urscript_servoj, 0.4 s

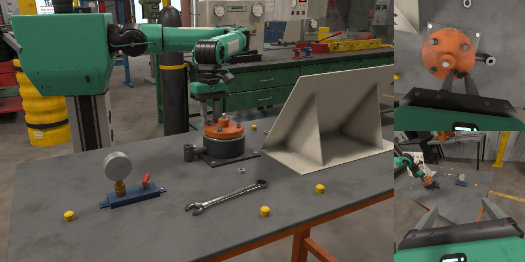R joints 69 48 -39 141 -103 73 34, 444 -82 336, 47 70 -53, 82 -58 -4, 110. L joints -11 88 9 118 -93 89 47, 431 499 106, 1 0 -100, 33 -94 0, 27. Torso joints 650. Base. Camera 1394 374 426, -94 8 -35, 9 100 -2
servoj([1.1990, 0.8382, -0.6881, 2.4566, -1.7899, 1.2656, 0.5895]) # right
rq_move(0) # right
servoj([-0.1843, 1.5424, 0.1626, 2.0547, -1.6148, 1.5530, 0.8141]) # left
rq_move(192) # left
set_torso([0.650])
set_base([0.000, 0.000, 0.0000])

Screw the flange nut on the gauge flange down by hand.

servoj([1.2008, 0.8362, -0.6892, 2.4565, -1.7909, 1.2672, 0.5912]) # right
servoj([-0.1547, 1.5287, 0.1421, 2.0537, -1.6220, 1.5650, 1.7466]) # left
set_base([0.000, 0.000, -0.0002])
